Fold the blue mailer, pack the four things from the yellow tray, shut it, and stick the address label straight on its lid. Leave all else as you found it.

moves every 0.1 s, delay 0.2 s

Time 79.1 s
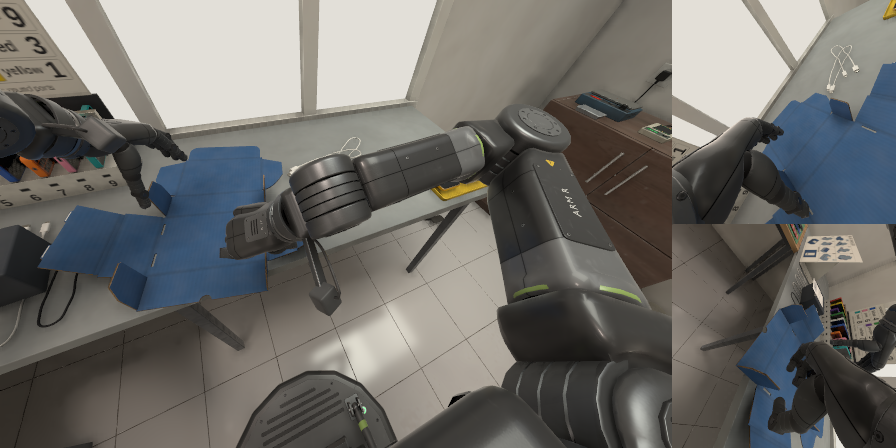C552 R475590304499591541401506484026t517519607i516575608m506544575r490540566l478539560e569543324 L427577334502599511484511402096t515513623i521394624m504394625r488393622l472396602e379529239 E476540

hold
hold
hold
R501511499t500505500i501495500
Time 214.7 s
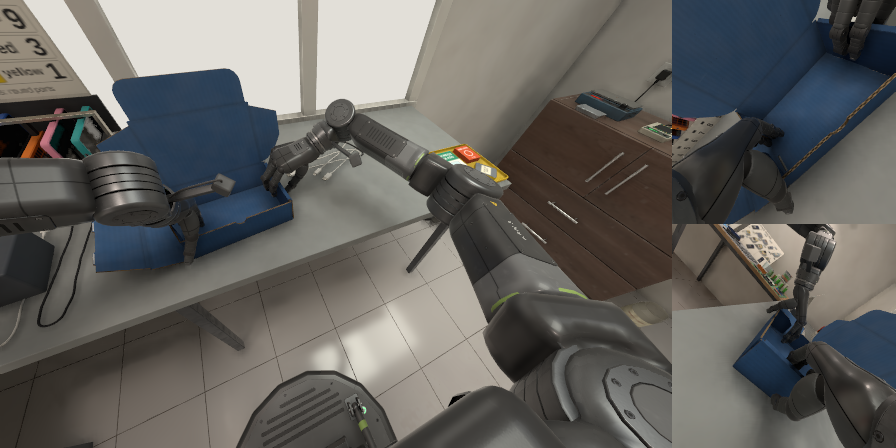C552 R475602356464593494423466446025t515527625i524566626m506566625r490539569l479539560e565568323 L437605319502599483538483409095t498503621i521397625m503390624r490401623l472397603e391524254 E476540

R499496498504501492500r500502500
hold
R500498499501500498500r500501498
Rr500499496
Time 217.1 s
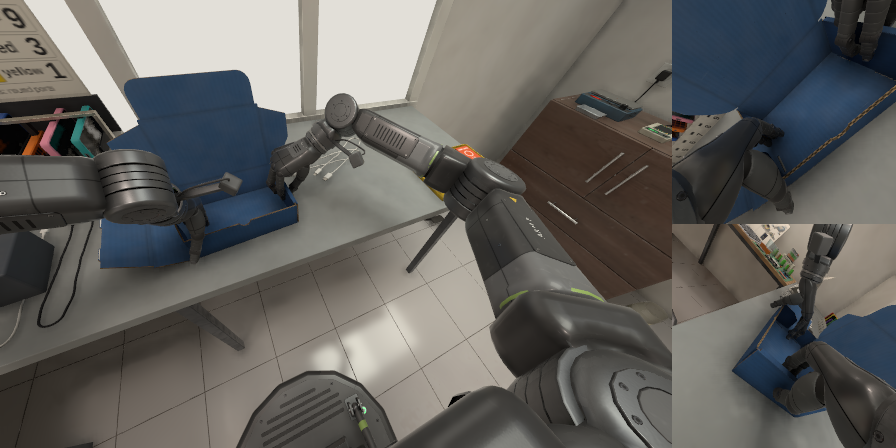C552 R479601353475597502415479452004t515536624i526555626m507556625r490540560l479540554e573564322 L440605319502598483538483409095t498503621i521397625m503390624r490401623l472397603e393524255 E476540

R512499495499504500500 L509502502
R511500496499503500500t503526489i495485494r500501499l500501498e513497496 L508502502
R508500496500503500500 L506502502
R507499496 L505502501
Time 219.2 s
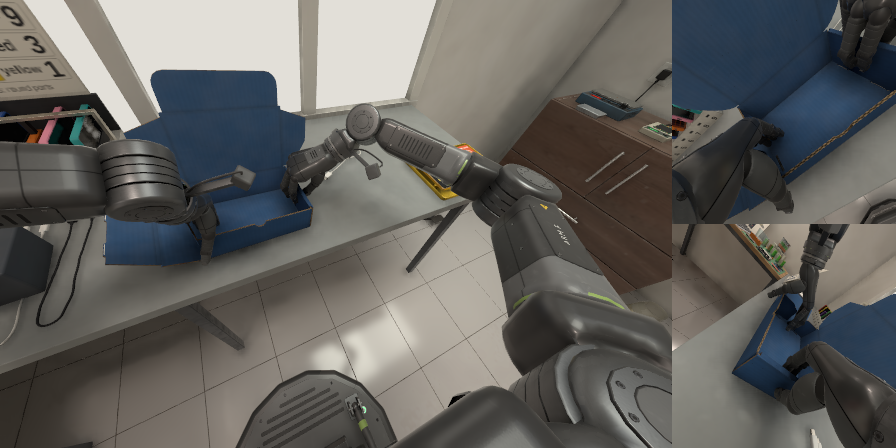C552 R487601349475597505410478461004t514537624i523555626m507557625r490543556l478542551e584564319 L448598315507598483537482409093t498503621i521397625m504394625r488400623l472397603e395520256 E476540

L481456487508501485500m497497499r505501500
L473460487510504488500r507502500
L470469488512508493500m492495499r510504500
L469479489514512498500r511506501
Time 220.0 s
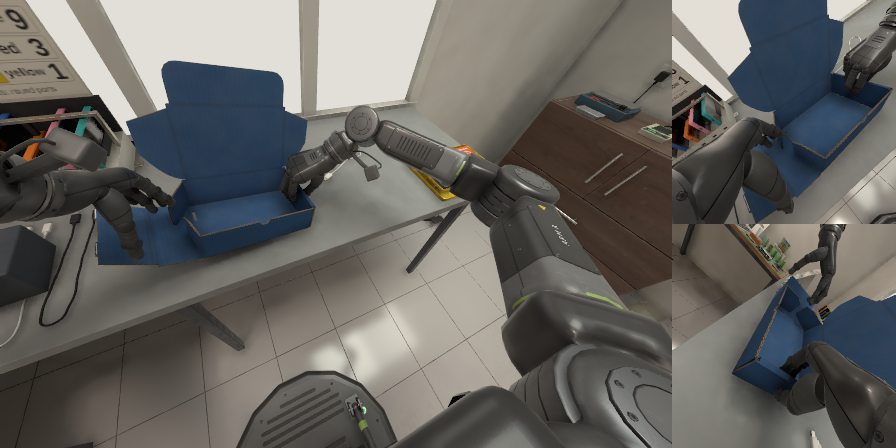C552 R487602350475597505410478461004t513537624i523554625m507556624r490543556l478542551e584564319 L433578308522598500517496401094t498503621i521397625m503392625r490403623l472397603e376523226 E476540

L472492490513517506500e490518458
L472492490514518506500
L472493490513518506500
L471494491513517506500
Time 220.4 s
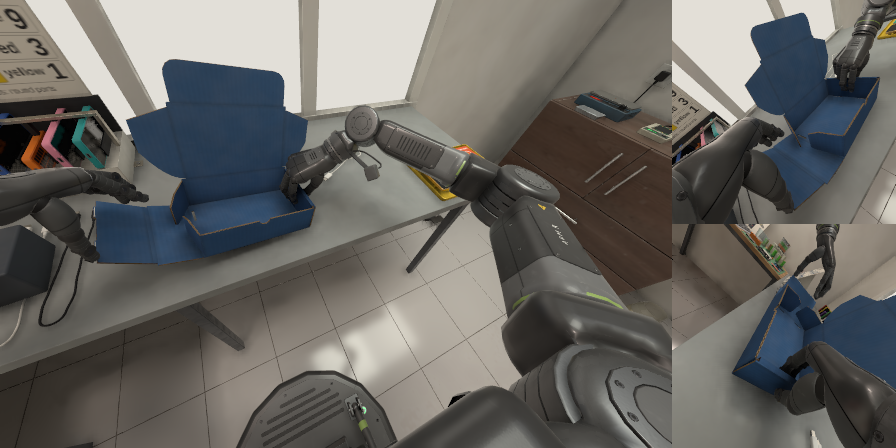C552 R487601350475597505410478461004t513537624i523554625m507556624r490543556l478542551e584564319 L423576305516598513494514401093t498503621i521397625m502394626r490401623l472397603e370530211 E476540

L471496491513517506500
L469504492512519505500
L467514494510520503500
L463530498507521501500
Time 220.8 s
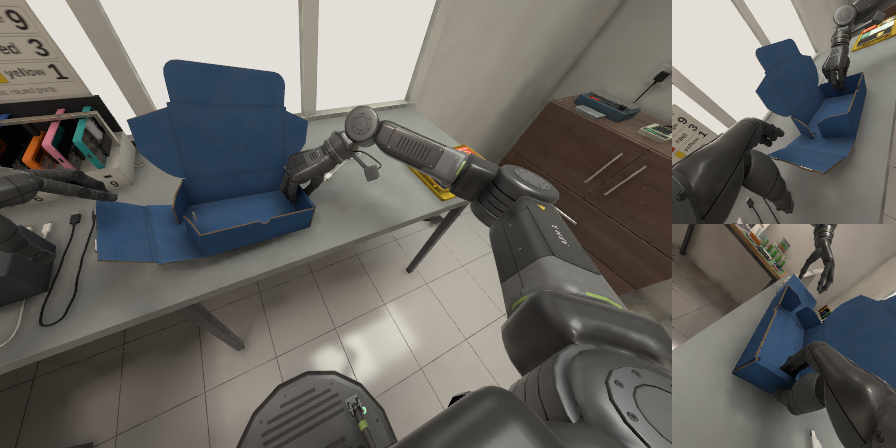C552 R487602350475597505410478461004t513537624i523554625m507556624r490543556l478542551e584564319 L411574303514595526471529409093t498503621i521397625m502394626r490401623l472397603e368539197 E476540

L463541500505521500500
L471539501503517500500
R503509500 L481527501502512500500
L492513501
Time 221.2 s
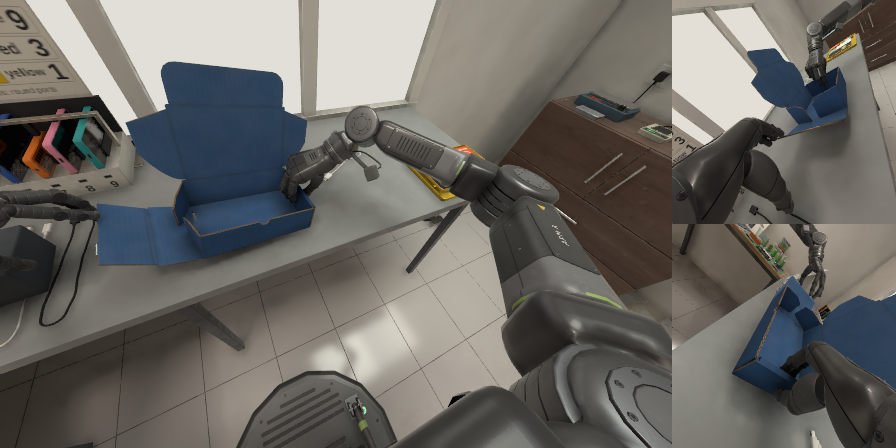C552 R487602350475597505410478461004t513537624i523554625m507557624r490543556l478542551e584564319 L398586302521593530449536422093t498503621i521397625m502394626r490401623l472397603e368546193 E476540

hold
L501500500500501501500
hold
hold
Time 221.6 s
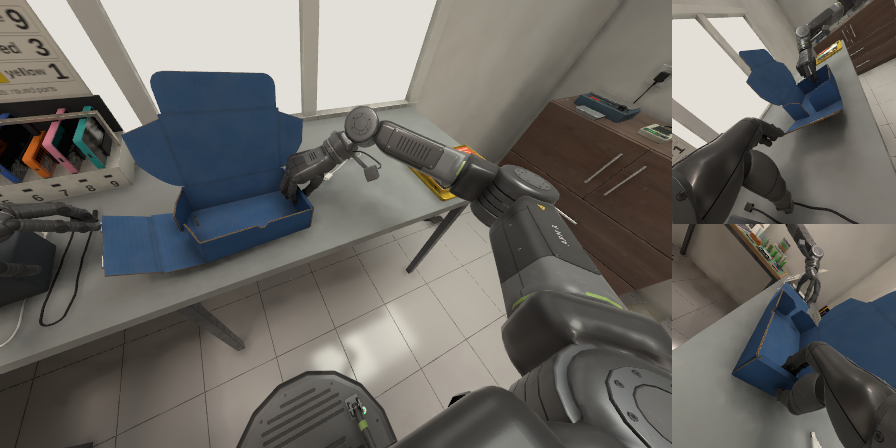C552 R487602350475597505410478461004t513538624i523555625m507557625r490543556l478542551e584564319 L394591302523593529443537427093t498503621i521397625m502394626r490401623l472397603e368548196 E476540

L502499500500500500500
R504508501
R503505500500500497500
R502503500501500497500
R501501500501500496500
R501500499501501496500
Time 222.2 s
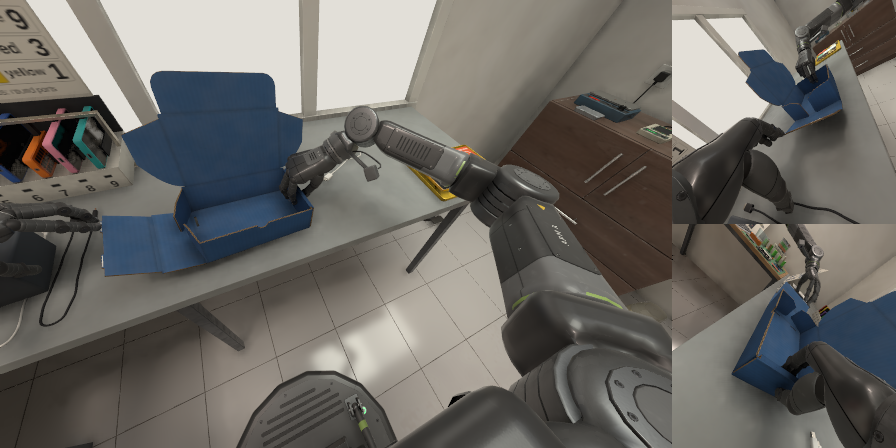C552 R487601350475597505410479461004t513538624i523555626m507557625r490543556l478542551e584564319 L394591302523593529443537427093t498503621i521397625m502394626r490401623l472397603e368548196 E476540

R501499500502501494500
R501499499503501493500
R500499499504501492500
R500499499504501492500
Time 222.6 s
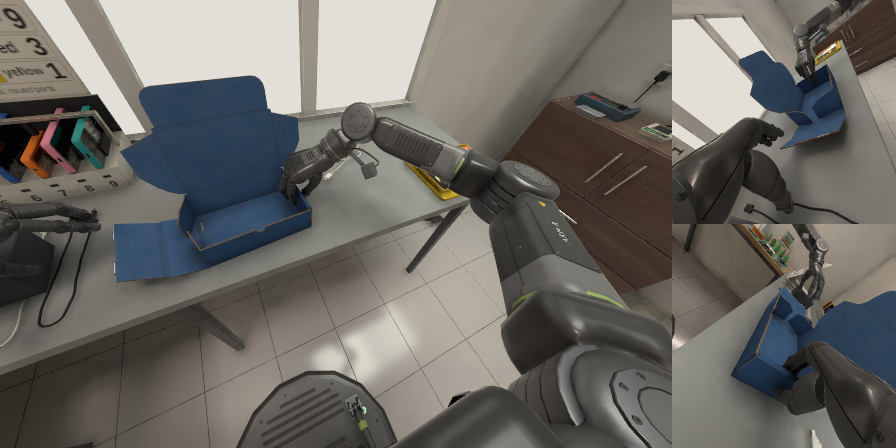C552 R487601349480598506409484462004t513538624i523555626m507557625r490543556l478542551e583562320 L394591302523593529443537427093t498503621i521397625m502394626r490401623l472397603e368548195 E476540

R500499499503501492500
R501499500503501493500
R501499500502501495500
R501499500502501496500
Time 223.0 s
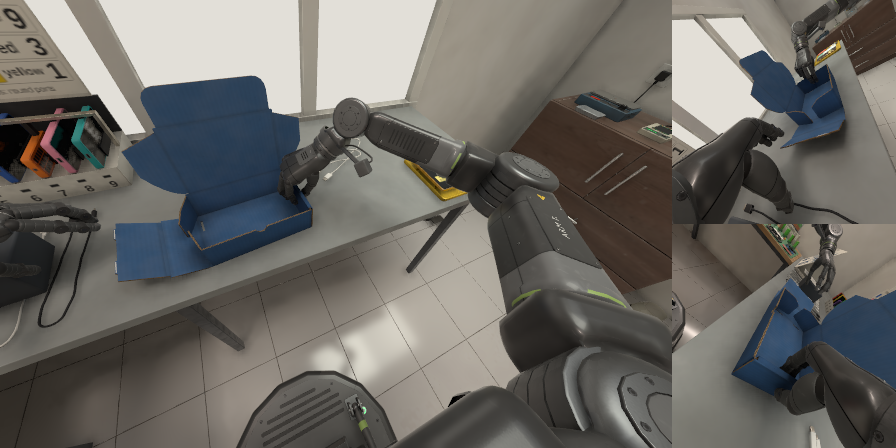C552 R487601349491599511408496462004t514537624i523555625m507557625r490543556l478542551e581559321 L394591302523593529443537427093t498503621i521397625m502394626r490401623l472397603e368548195 E476540

hold
hold
R501500499
hold
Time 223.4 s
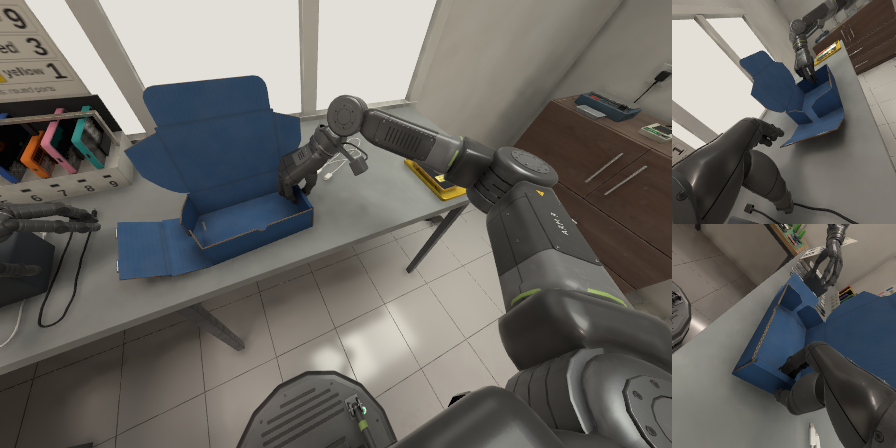C552 R487601350497599513407502463004t513536624i523554625m507556625r490543556l478542551e579558321 L394591302523593529443537427093t498503621i521397625m502394626r490401623l472397603e368548195 E476540

hold
R501499499500501500500
R500499499500502500500
R500499500500503500500
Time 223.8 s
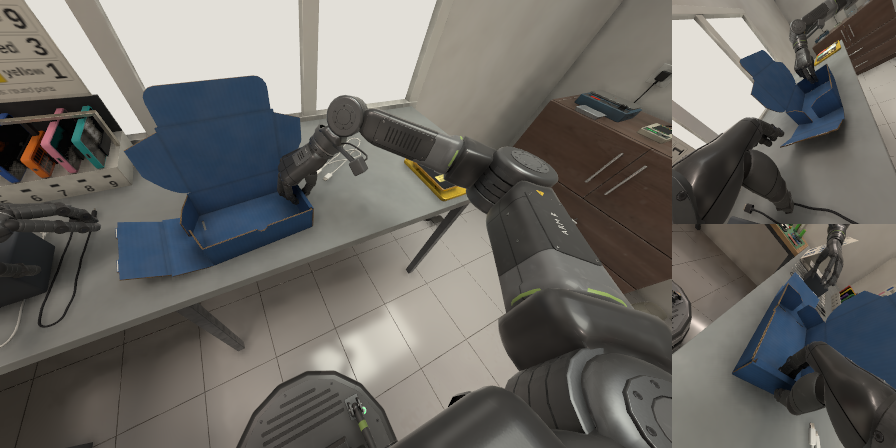C552 R487601350497599513407502463004t513536624i523554625m507556625r490543556l478542551e579558321 L394591302523593529443537427093t498503621i521397625m502394626r490401623l472397603e368548195 E476540

R500500500500504500500
R500500500500505500500
R500500499500506500500
R500499499500506500500
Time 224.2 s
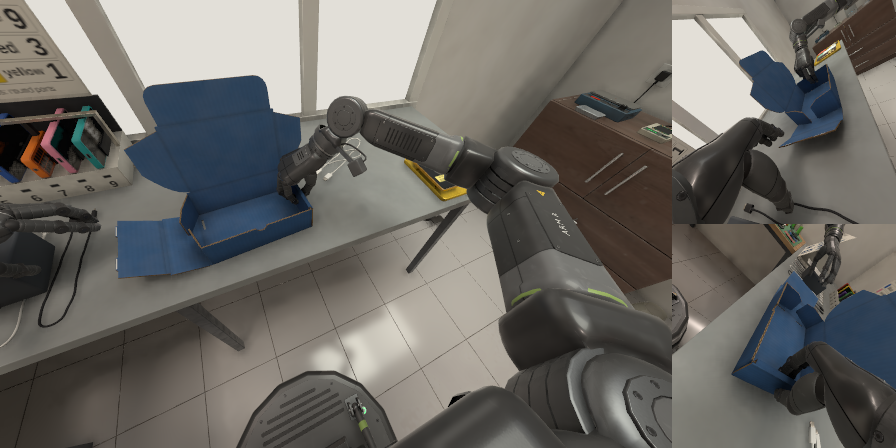C552 R487601350497599513406501466004t513536624i523554625m507556625r490543556l478542551e580558321 L394591302523593529443537427093t498503621i521397625m502394626r490401623l472397603e368548195 E476540

R500499500500506500500e502495500
R501499500500505500500
R501499500
hold
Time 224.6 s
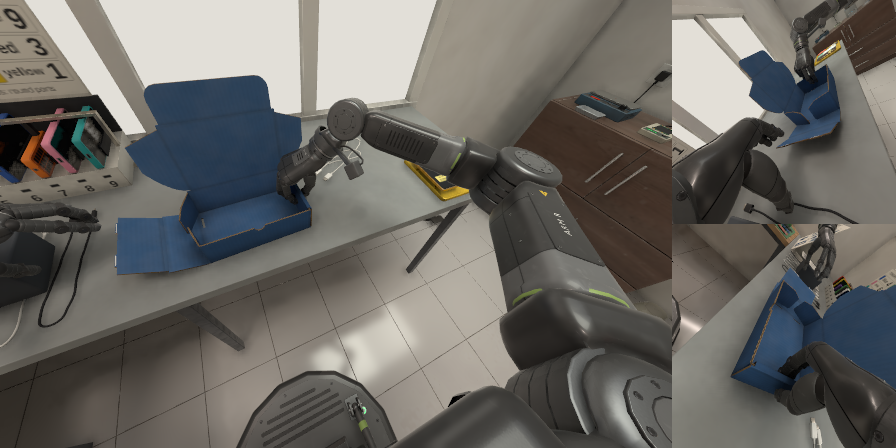C552 R487601350498599513404501473004t513536624i523553625m507556625r490543556l478542551e581557321 L394591302523593529443537427093t498503621i521397625m502394626r490401623l472397603e368548195 E476540

R501499499500501500500
hold
hold
hold
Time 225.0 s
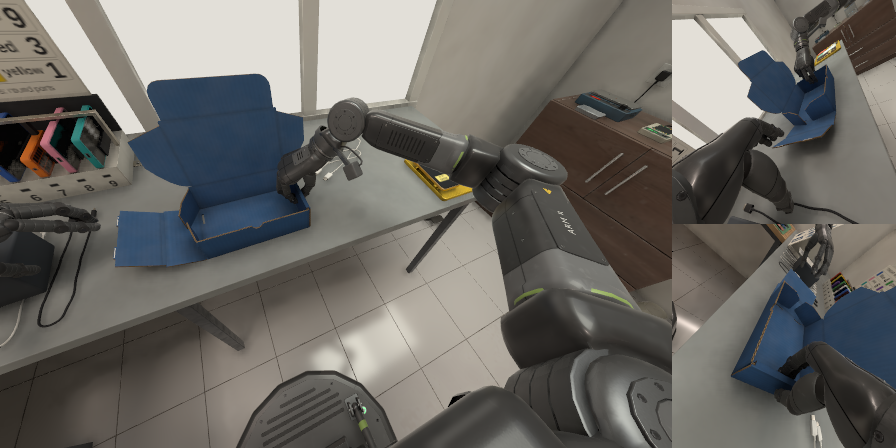C552 R487601350498599514403501476004t513536624i523553625m507556625r490543556l478542551e581556321 L395591302523593529443537427093t498503621i521397625m502394626r490401623l472397603e368548195 E476540

hold
hold
R501499500
R501498500
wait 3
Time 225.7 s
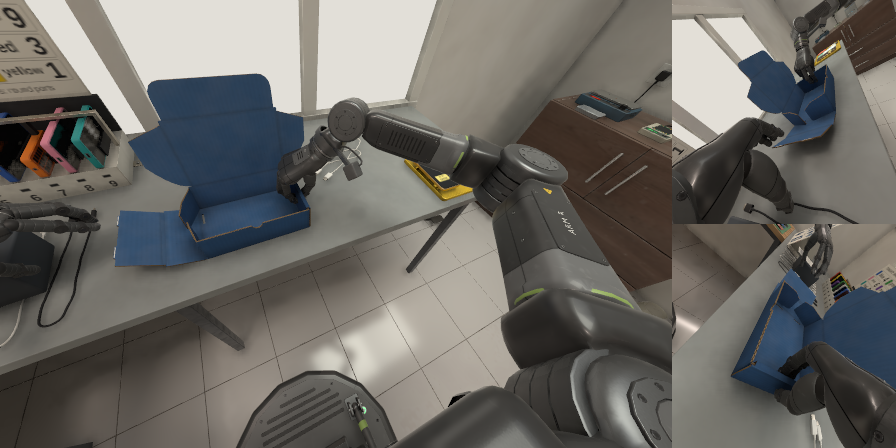C552 R487601350498599514403501476004t513536624i523553625m507556625r490543556l478542551e581556321 L394591302523593529443537427093t498503621i521397625m502394626r490401623l472397603e368548195 E476540

Rt504520493i499491497m499491496
Rt501507498i500497499m500497499
Rt500499500i500501500m500501500
hold
Rt500499500i499502500m500502500
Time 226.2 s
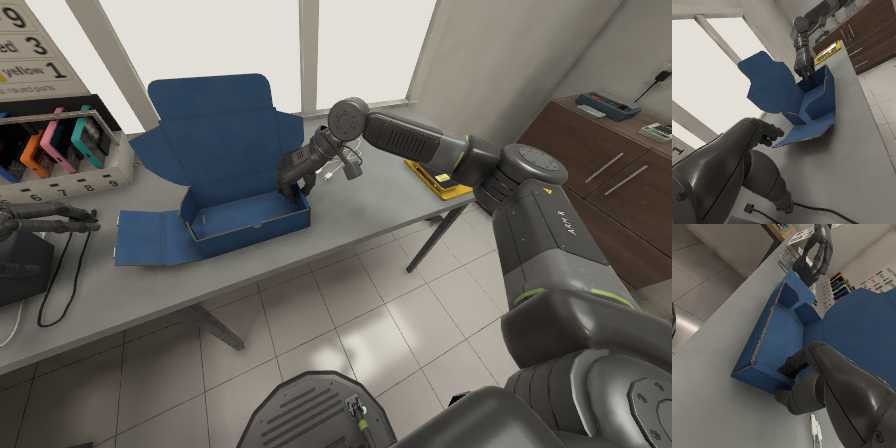C552 R487601350498599514403501476005t513535624i524553625m507556625r490543556l478542551e581556321 L394591302523593529443537427093t498503621i521397625m502394626r490401623l472397603e368548195 E476540

Rt500499500i499503500m500502500
Rt501495500i500508500m500506500r500499501l500499501
Rt502495499i500508500m500506500r500497503
Rt502497500r500500505l500499504
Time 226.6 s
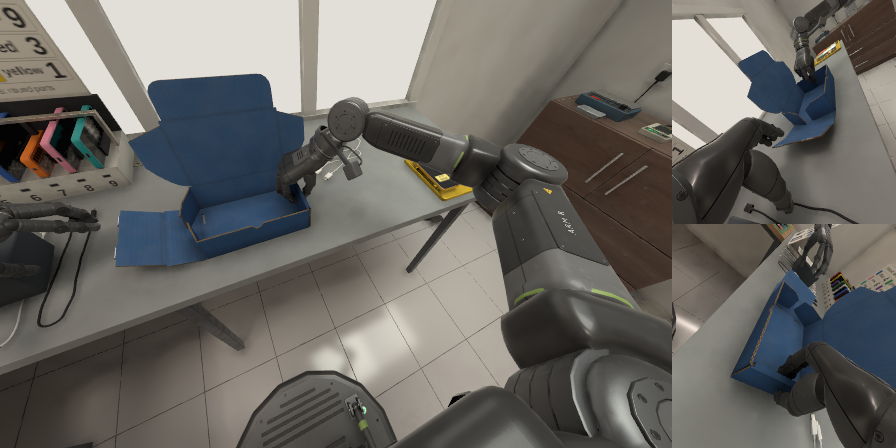C552 R487601350498599514403501476010t513533625i523556625m507559625r490543556l478542551e581556321 L395591302523593529443537427093t498503621i521397625m502394626r490401623l472397603e368548195 E476540

Rm499501500r500499504l501499504
R501499500500499501500i501501500r500500507l501499506
R502499500498496505500r500499505
R504499501496492510500r500500504l501499504
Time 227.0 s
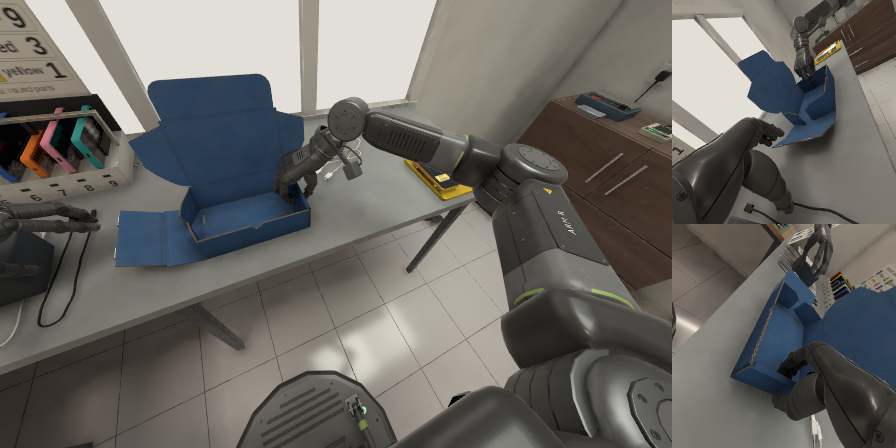C552 R487601350498599514403501476021t514529624i523564625m507564625r490541560l478540554e581556321 L394591302523593529443537427093t498503621i521397625m502394626r490401623l472397603e368548195 E476540

R505499501495490513500r500500502l500500502
R504499501495489515500l500500501
R504499501495488515500
R504500501495489514500
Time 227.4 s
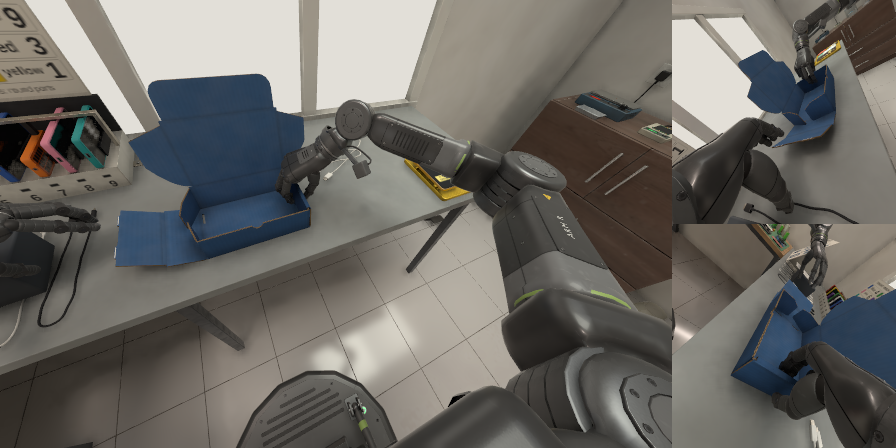C552 R487601350487599509406491468020t515529625i524564625m506564625r490540566l479539559e583559320 L394591302523593529443537427093t498503621i521397625m502394626r490401623l472397603e368548195 E476540

R503503501496493509500
R501506499
R500508499500499501500
R499509499
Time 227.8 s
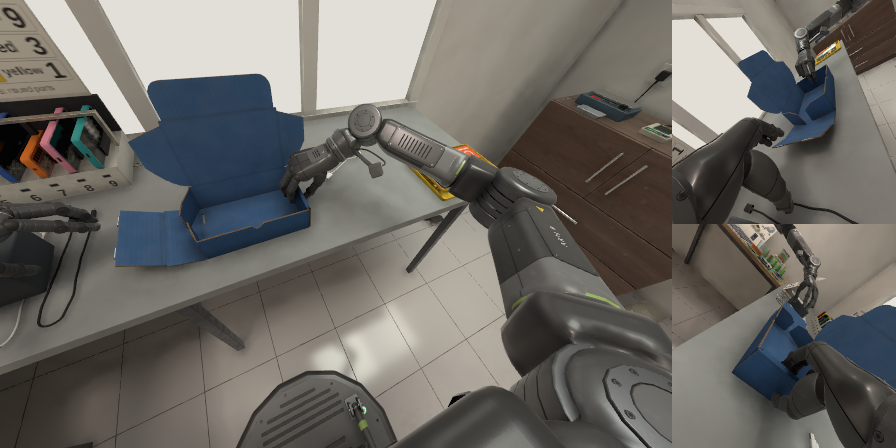C552 R488601350470595501414473457020t515529625i524564625m506564625r490540566l478539559e584566318 L394591302523593529443537427093t498503621i521397625m502394626r490401623l472397603e368548195 E476540

R500512499
R500514499
R501515499
Rr500499502
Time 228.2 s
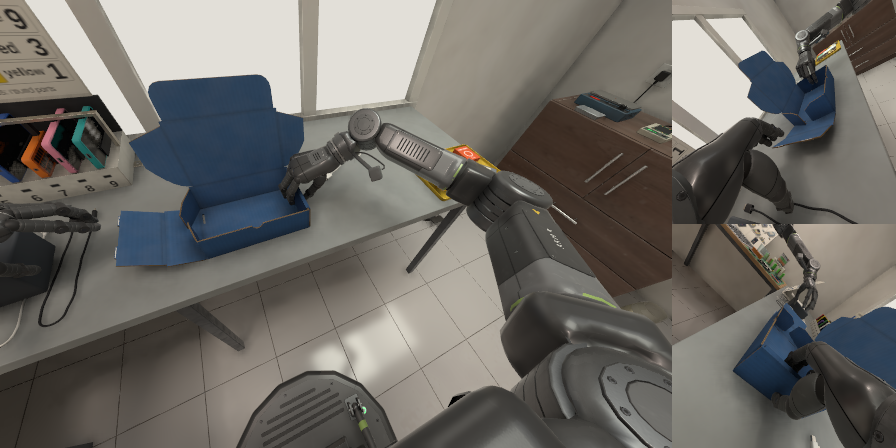C552 R487602350467595501415471456020t515529625i524564625m506564625r490541565l478539559e584567319 L394591302523593530443537427093t498503621i521397625m502394626r490401623l472397603e368548195 E476540

R501514499r500499503
hold
hold
R501509499499500494500t500506500i500495500m500496501
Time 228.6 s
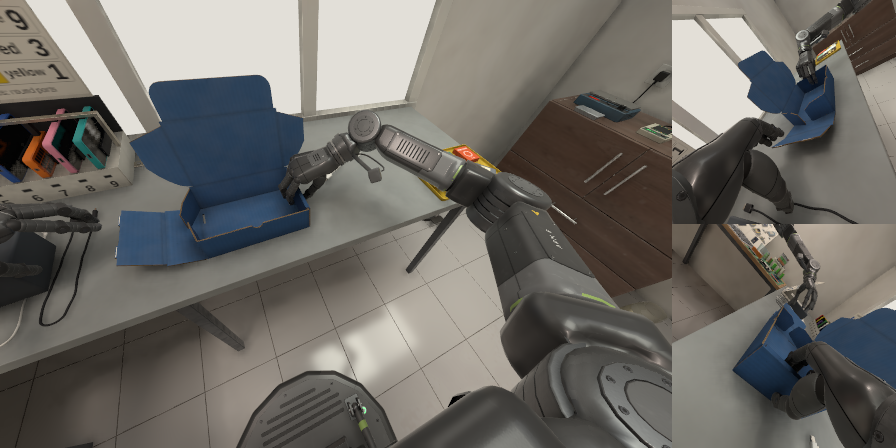C552 R487602351467594502415471456020t515529625i524564625m506564625r490541564l478539559e584568319 L394591302523593529443537427093t498503621i521397625m502394626r490401623l472397603e367548196 E476540

R502504499500501491500r500499503e496489504
R501499499501501490500t500506500i500495500m500495500
R501495498502501490500t500506500i500494500m500494500r500500502
R499495498503501490500t500506500i500495500m500494500
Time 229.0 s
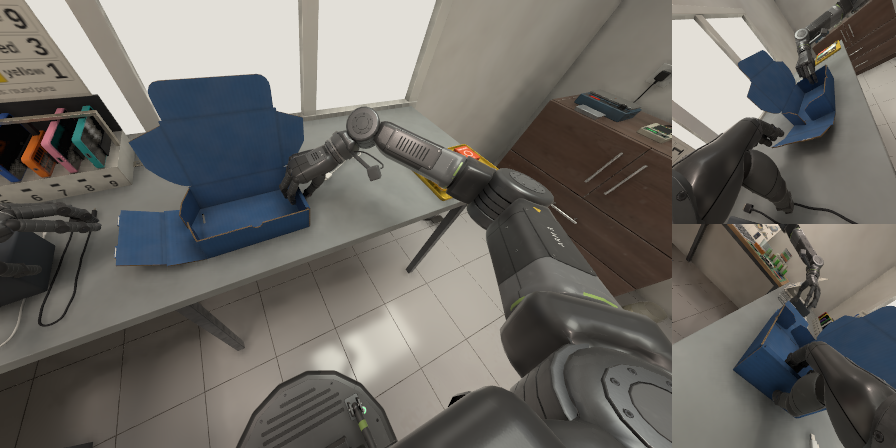C552 R487602350472596504413476457012t515534625i524560626m506561626r490540565l478539559e583566319 L394591302523593529443537427093t498503621i521397625m502394626r490401623l472397603e367548196 E476540

R499495497504501490500t500502499i499498499m500499499
R499496498504502490500t501511496i498496498m500496497r500500499l501500499
R499497498504502491500t503521491i498492496m500492495r500500497l501500497 L501498499
R500498499503501494500t503527488i498488495m499488494
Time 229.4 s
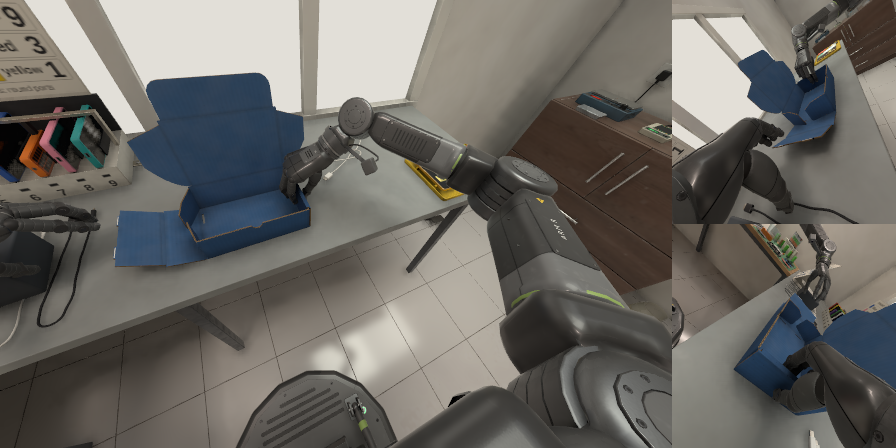C552 R487601350484598508410489457008t515535625i524557626m506557626r490540566l478539559e582561320 L395591302523593529443537427093t498503621i521397625m502394626r490401623l472397603e368548195 E476540

R500499499t503525489r500500497
R501500499r500500497l501500498
R501501499l501500498
R501501500r500500497l500500498
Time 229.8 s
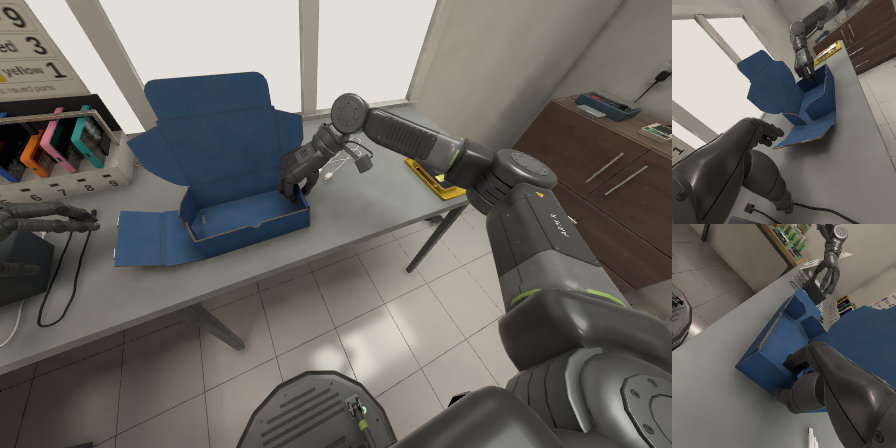C552 R487601350491599511409496458004t515538624i524557625m505557625r490540563l479539556e580559321 L394590302523593529443537427093t498503621i521397625m502394626r490401623l472397603e368548195 E476540

Rl500500498
Rr500501497l500500498
hold
Rr500501498l500501498
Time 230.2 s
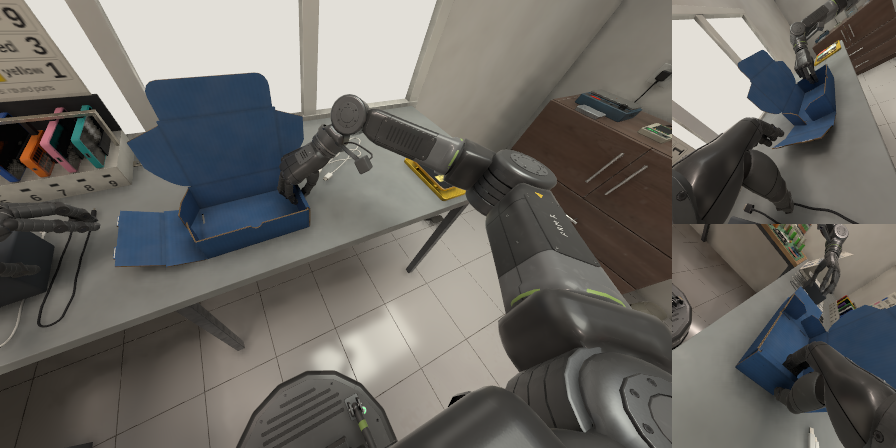C552 R487601350491599511409496458004t515538624i524557625m505557625r490540559l479540553e580559321 L394591302523593529443537427093t498503621i521397625m502394626r490401623l472397603e368548195 E476540

hold
Le500507501
Rr500501499l500501499 Le500512501
hold
Le500512501
Rt502524490r499501499l500501500 Le500513501
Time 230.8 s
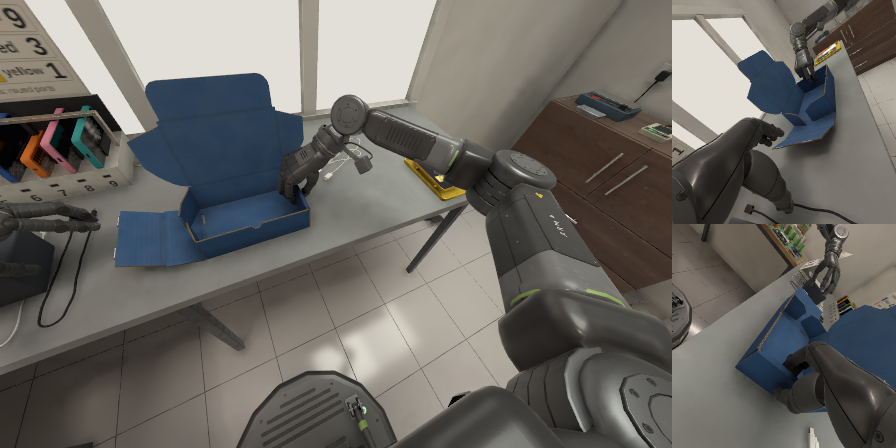C552 R487601350491599511409496458004t515538624i524557625m505557625r490541557l478541551e580559321 L395591302523593529443537427093t498503621i521397625m502394626r490401623l472397603e368550195 E476540

Le500514502
Le501514501
Le501514502
R501499499 Le501514503
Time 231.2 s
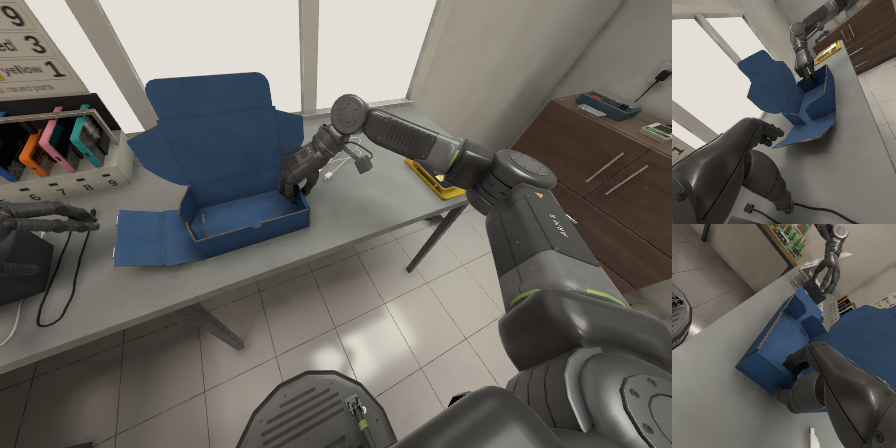C552 R487601350491599511409496458004t515538624i524557625m505557625r490542556l478542551e580559321 L394590302523593529443537427093t498503621i521397625m502394626r490401623l472397603e368554194 E476540

Le501515502
Le502516503
hold
hold
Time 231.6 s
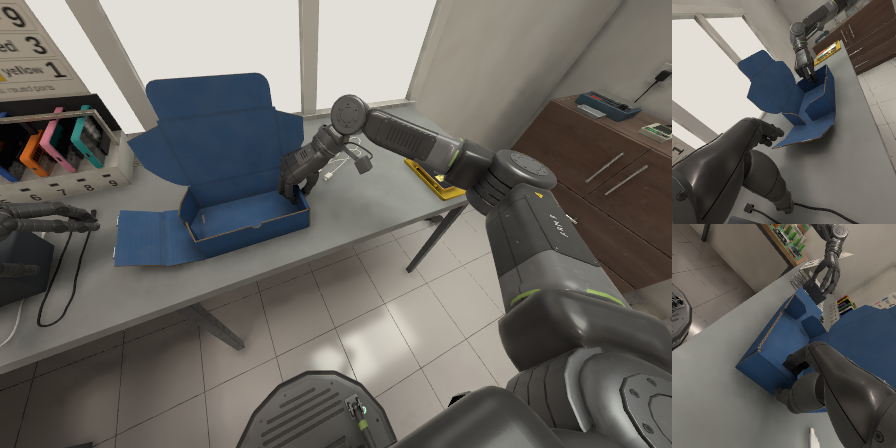C552 R487601350491599511409496458004t515538624i524557625m505557625r490542556l478542551e580559321 L394590302523593529443537427093t498503621i521397625m502394626r490401623l472397603e368559195 E476540

hold
hold
hold
hold
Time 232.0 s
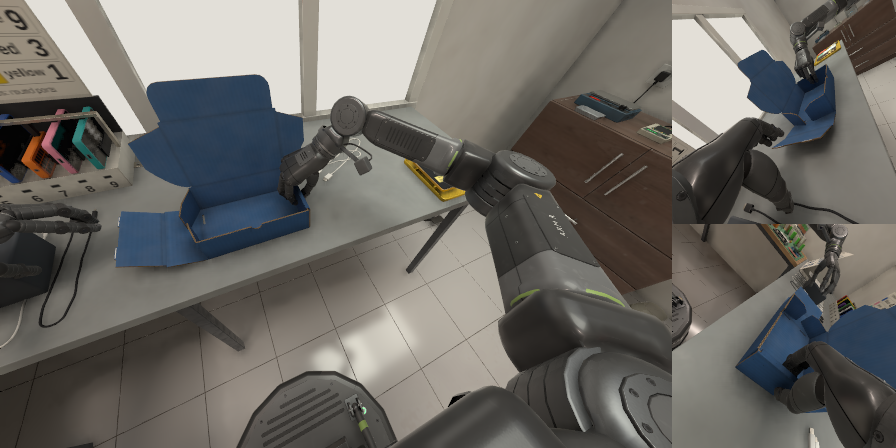C552 R487602350491599511409496458004t515538624i524557625m505557625r490542556l478542551e580559321 L394591302523593529443537427093t498503621i521397625m502394626r490401623l472397603e369562195 E476540

hold
Lt503502501r499504500l500499500
Lt508505502i502498500m502500500r498525496l501514506
Lt512507502i503498499m503500499r499554474l505545502
Lt512507501m504500499r500551454l508562479
Lr502531452l505548454
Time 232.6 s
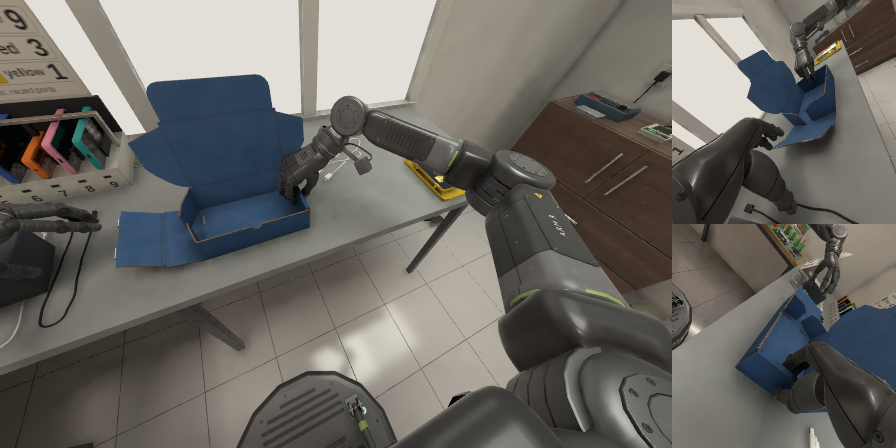C552 R487602350491599511409496458004t515538624i524557625m505557625r490542556l478542551e580559321 L394591302523593529443537427096t503506622i522396625m503394626r489417622l472405607e369562195 E476540

Lt505503500i500499500l503520458
Lt503501500l500501476
Ll500499495
Lr500500498l501500498
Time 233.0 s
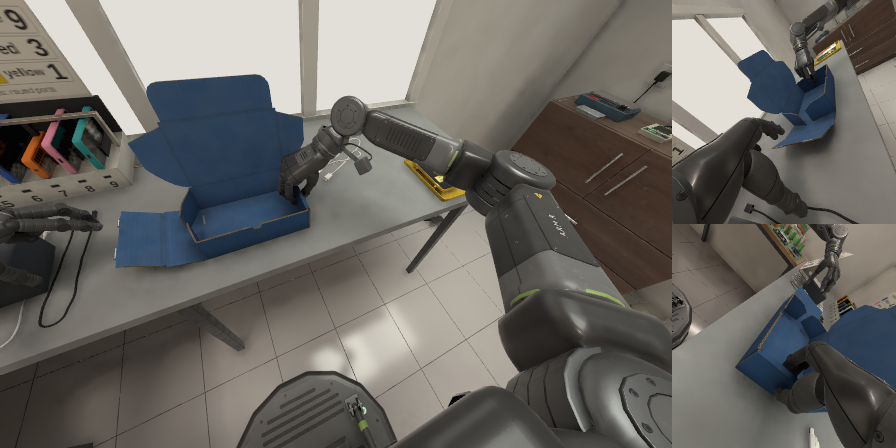C552 R487602350491599511409496458004t515538624i524557625m505557625r490542556l478542551e580559321 L394591302523593529443537427096t514512623i524394624m506394625r490460571l479462565e369562195 E476540

Lt500494501i500502500m500503500r500499496l500500498
L500501500500501501500t500488501i500507501m500508500r500499497
L499504501500503503500t500484501i500512501m500513500
L499506501500504504500t500487500i500514500m500513500
L499506501500504505500t500487500i500512500m500513500
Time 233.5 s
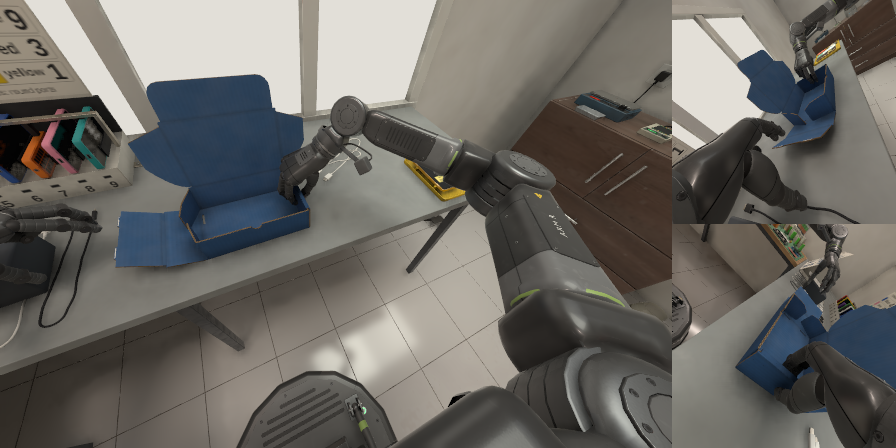C552 R487602350491599511409496458004t515538624i524557625m505557625r490542556l478542551e580559321 L394591302523593529442537427089t515503624i523399625m506399625r490460566l479461560e369562195 E476540

L499505501500504505500t500492500i500512500m500513500
L499506502500504505500t500491500i500512500m500512500
L499507502500504505500t500492500i500502500m500501500r500500499
L499507502500504505500t499500500i500501500m500501500
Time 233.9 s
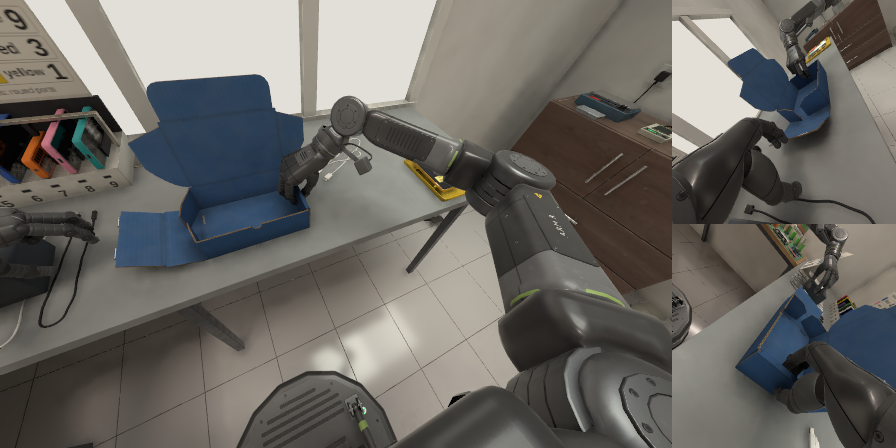C552 R487602350491599511409496458004t515538624i524557625m505557625r490542556l478542551e580559321 L393594303518594528436533431058t515489624i523416625m506416625r490460566l479461560e369564197 E476540

L500507502500504505500t500501500i500501500m500501500
L501507502500505504500t501491499i500508500m500507500r500500499l500499498
L502508503500505504500t500498500i500503500m500503500r500500501l500499500
L502509503500505504500t500494500i500503500m500503500r499500500
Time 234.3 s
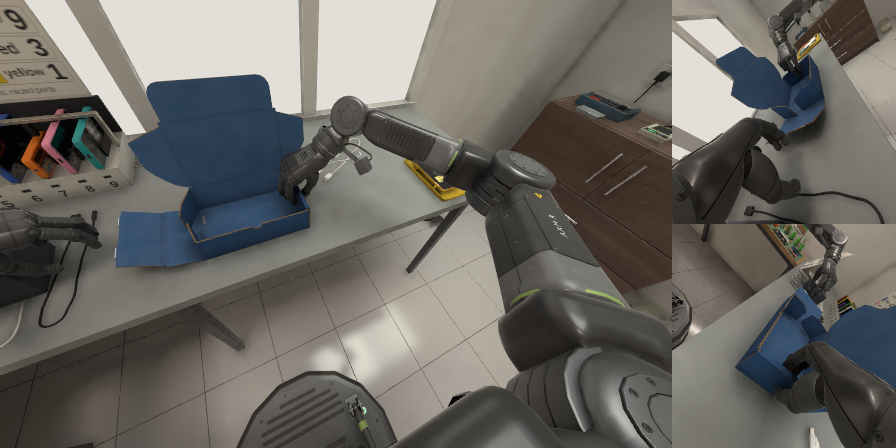C552 R487602350491599511409496458004t515538624i524557625m505557625r490542556l478542551e580559321 L393597304514595527431529434052t515486624i523420625m506419625r490460566l478461560e369565200 E476540

L503510503500505503500t500504500i500499500m500499500r500500501
L505509504501505502500t500503500
L506509504501504501500
L508508504501504500500l501501500
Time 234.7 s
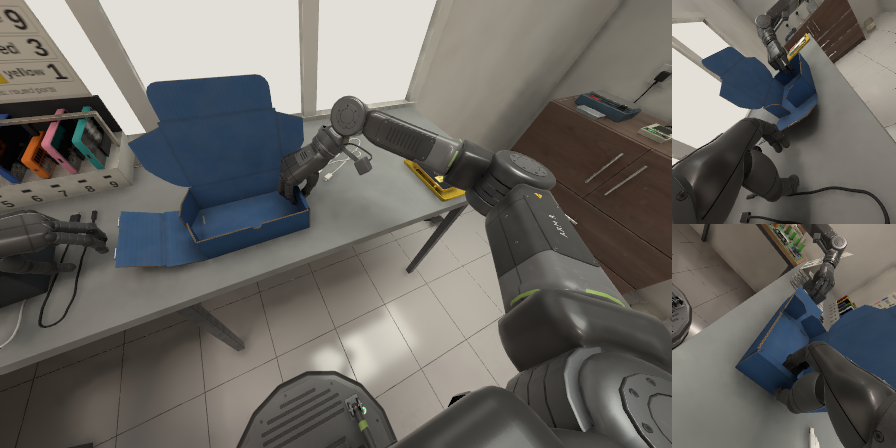C552 R487602350491599511409496458004t515538624i524557625m505557625r490542556l478542551e580559321 L393601305512596527425526439044t515482624i523423625m506423625r490460566l478460560e369567203 E476540

L514499507504504495500
L522486511509505489500
L529476514512505485500
L532474515513505484500m500499501
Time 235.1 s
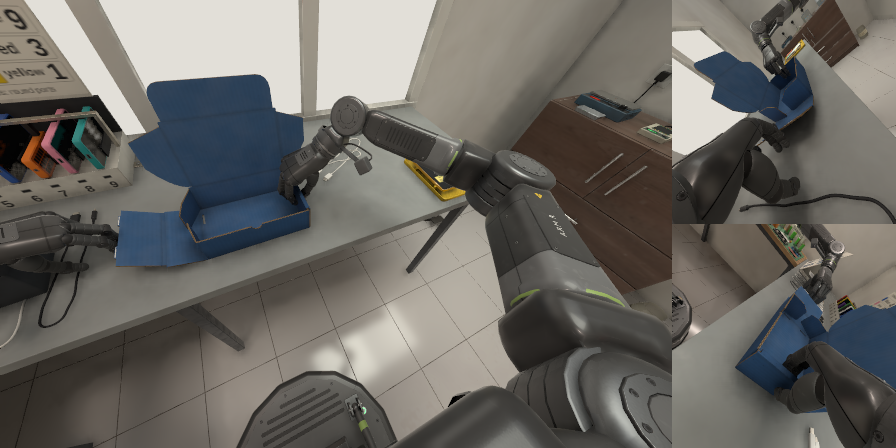C552 R487602350491599511409496458004t515538624i524556625m505556625r490542556l478542551e580559321 L397603307516594529423531444047t515484624i523423625m506423625r490460566l479461560e370569205 E476540

Rt501525489m500490495r500501500 L533475516513505485500
L533476517512504486500m500498501
L536480517509504489500e505513519
L538484518505504493500e505508524
